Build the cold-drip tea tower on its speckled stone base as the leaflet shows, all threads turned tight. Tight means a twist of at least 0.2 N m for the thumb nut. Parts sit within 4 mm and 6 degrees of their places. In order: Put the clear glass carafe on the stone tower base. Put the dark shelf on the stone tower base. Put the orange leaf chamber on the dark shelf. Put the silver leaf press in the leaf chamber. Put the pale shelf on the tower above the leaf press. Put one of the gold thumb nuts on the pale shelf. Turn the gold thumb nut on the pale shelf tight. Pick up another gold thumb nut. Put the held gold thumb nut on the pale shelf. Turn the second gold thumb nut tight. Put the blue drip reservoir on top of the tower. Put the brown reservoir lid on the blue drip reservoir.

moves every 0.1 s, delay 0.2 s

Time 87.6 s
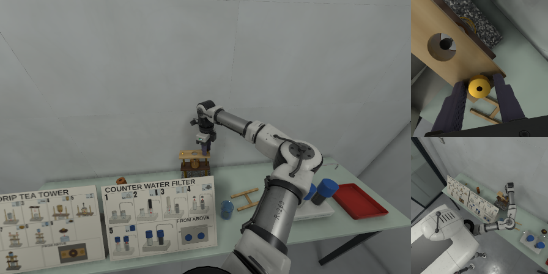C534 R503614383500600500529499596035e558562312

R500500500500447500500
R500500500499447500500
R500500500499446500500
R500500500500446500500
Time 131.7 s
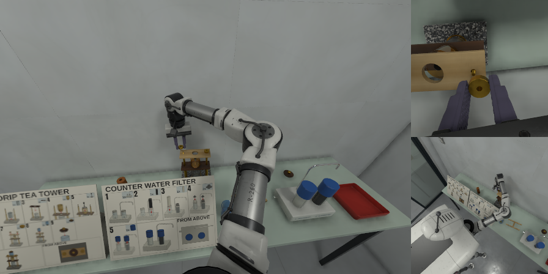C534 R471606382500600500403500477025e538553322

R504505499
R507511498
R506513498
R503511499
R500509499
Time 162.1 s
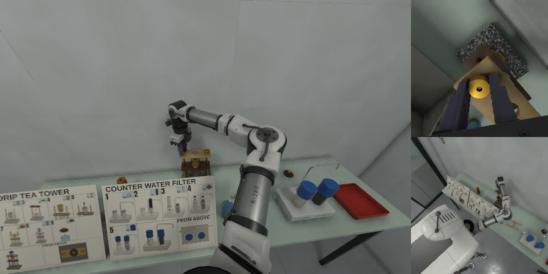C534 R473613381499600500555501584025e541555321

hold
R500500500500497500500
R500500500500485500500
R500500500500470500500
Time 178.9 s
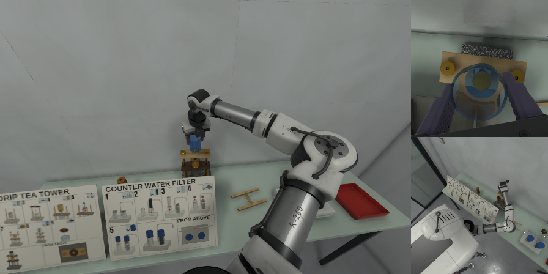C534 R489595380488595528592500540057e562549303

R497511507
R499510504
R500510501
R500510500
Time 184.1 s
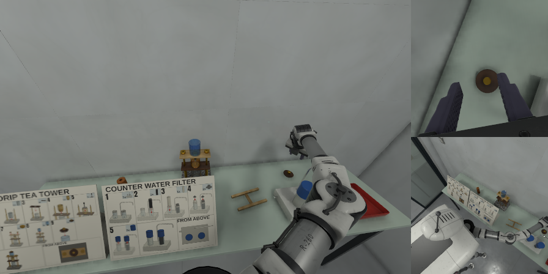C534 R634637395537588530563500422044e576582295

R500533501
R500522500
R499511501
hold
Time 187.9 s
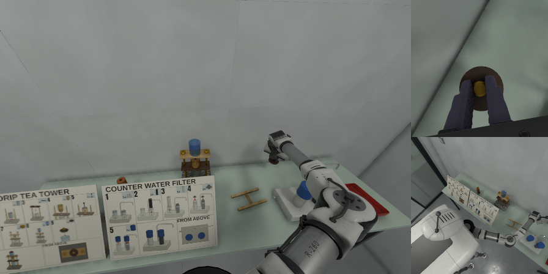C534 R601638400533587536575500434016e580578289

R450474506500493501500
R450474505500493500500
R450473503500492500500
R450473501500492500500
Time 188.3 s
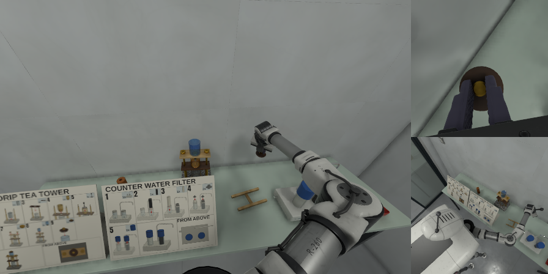C534 R579627403528587540582500443016e579572291

R451474498500493500500
R451474496500493501500
R451474493499492501500
R451473491499492500500
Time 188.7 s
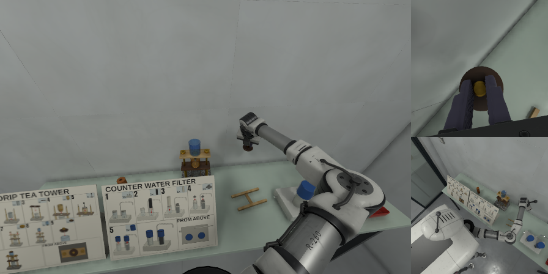C534 R558615402524587543588500452016e576565293

R452474489500493500500
R452473487500493500500
R452474485500493501500
R453474484499492500500
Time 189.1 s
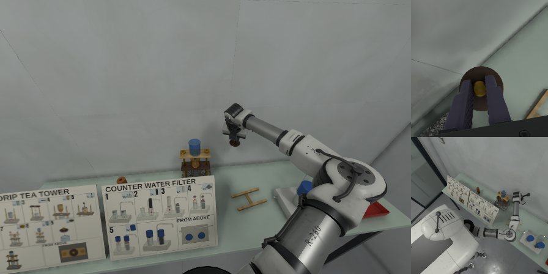C534 R537604397519587545593500462016e573558294

R454474484500492500500
R453474484500493500500
R453474484500493500500
R452476483499492500500e487495513
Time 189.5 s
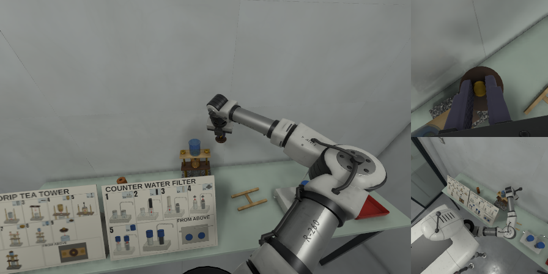C534 R517593390514587547596500473016e569551297

R451478483499491501500e487503517
R453486484500492501500e486502517
R458494485500493500500
R471504490
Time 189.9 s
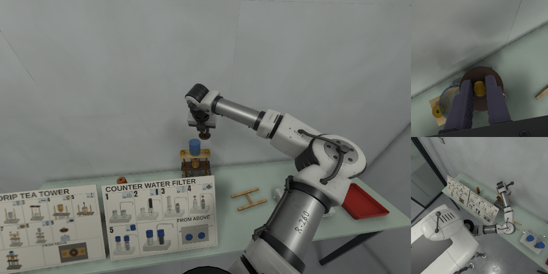C534 R496584383508587548599500485016e563550303

R486511495
R495510498
hold
hold
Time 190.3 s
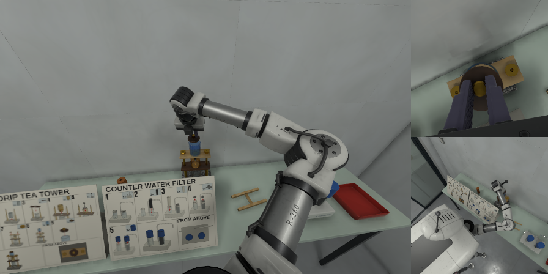C534 R488587380506587548599500488016e560550306

hold
R502505505
R503510509
R502511507
R500510503
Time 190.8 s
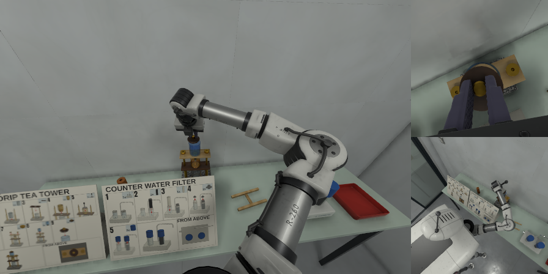C534 R488588382506587548599500488016e560551306

R500509501
R500508501
R500505500
hold
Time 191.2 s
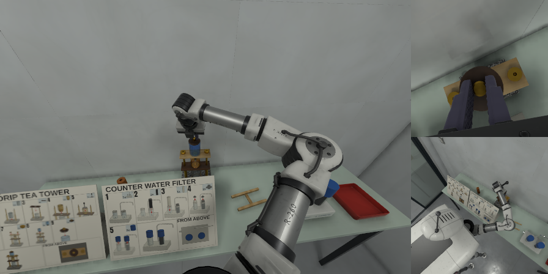C534 R489593383506587548599500488016e561553307

hold
R500503500500500500514
hold
hold
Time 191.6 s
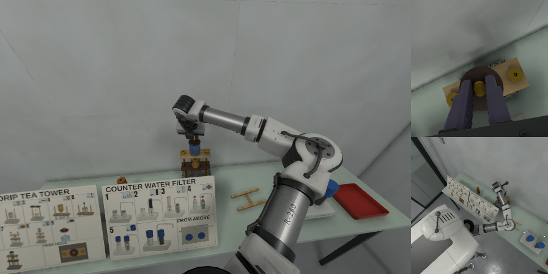C534 R489593383506587549599500488016e561553307

hold
hold
hold
R500499500
hold
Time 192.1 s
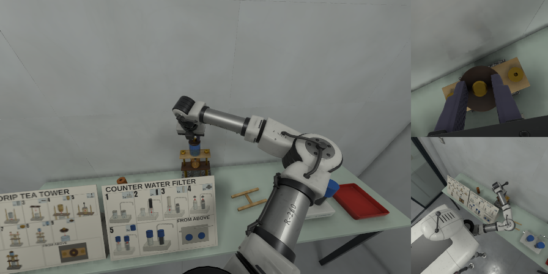C534 R489594383506587549599500488030e561553307

hold
R500499500
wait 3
R500488499
R500476496500500500540
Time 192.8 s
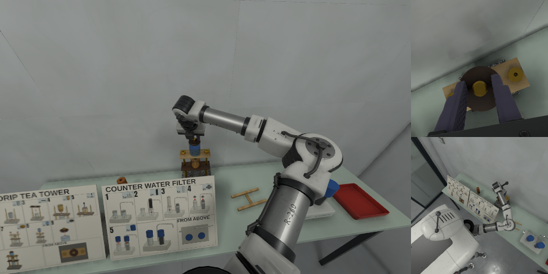C534 R489593383506587549599500488030e561553307

R501467487500500500540
R503465478500500500540
R504469470500500500540
R504478467499500500538
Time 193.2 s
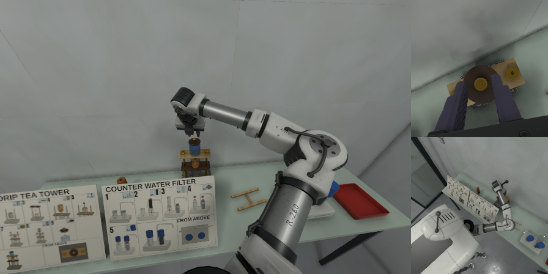C534 R489583379506587549599500488034e561547303

R503486473
R502491482
R500496492
R500499498
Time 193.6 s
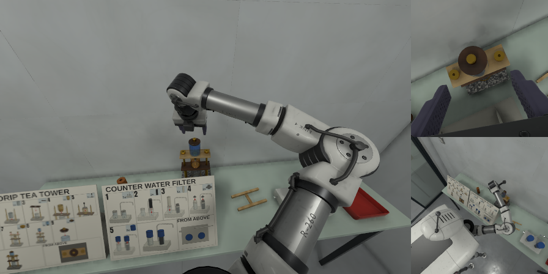C534 R490574367506587548599500488080e565543297

hold
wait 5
R500501500
hold
hold
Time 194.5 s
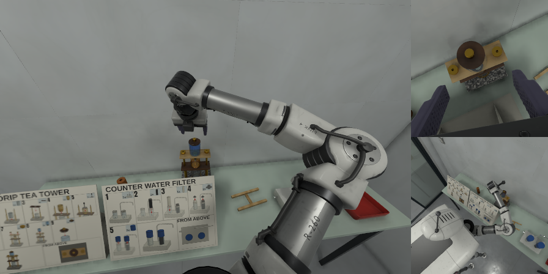C534 R490573366506587548599500488080e565543297

hold
hold
hold
hold
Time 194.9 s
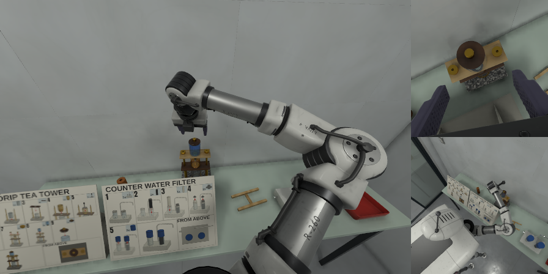C534 R490574366506588548599500488080e565543297

hold
hold
hold
hold
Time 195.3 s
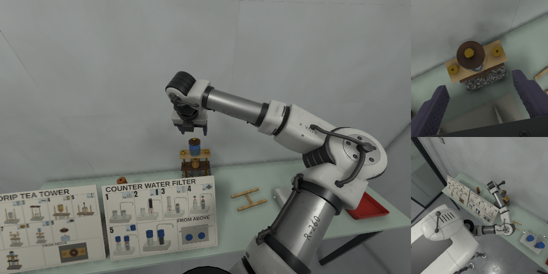C534 R490574366506588548599500488080e565543297

done
